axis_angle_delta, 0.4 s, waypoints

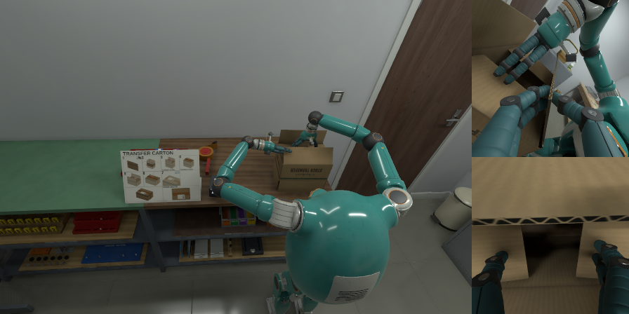R 532 -35 231, 9 0 -100, 5 100 1, 126, tips 0 -76 145, 12 75 146, -12 74 147. L 460 87 285, -12 -97 -21, -75 -5 66, 0, tips 0 8 145, 12 -6 146, -12 -8 146. Base. Camera -536 518 1135, 75 -11 -66, -11 -99 4

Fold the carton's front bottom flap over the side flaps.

right position: 0.2 0.0 1.6; rotation: 0.23 0.84 0.50 0.1; thumb: 0.0 0.1 0.1; index: 0.0 -0.2 0.2; middle: 0.0 -0.1 0.0
left position: 1.5 0.0 -2.3; rotation: 0.32 0.92 0.22 17.4; gripper: 0.0; thumb: 0.0 -2.0 -1.1; index: 0.0 1.2 -0.6; middle: 0.0 1.5 -0.8
base: 0.0 0.0 0.0
